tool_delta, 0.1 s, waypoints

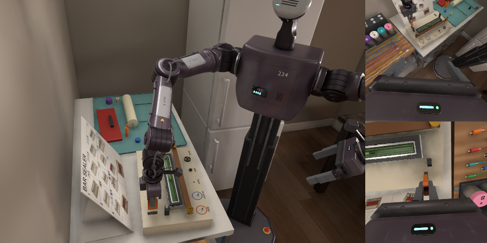R -57 828 678, 0 100 0, 18 0 -98, 12. L 412 542 588, -59 74 33, 49 0 87, 110. Base. Camera 1830, 4 57 82, 100 -6 0

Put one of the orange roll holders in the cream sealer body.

R500500512500500499496 L501500501500500500500 B499500500
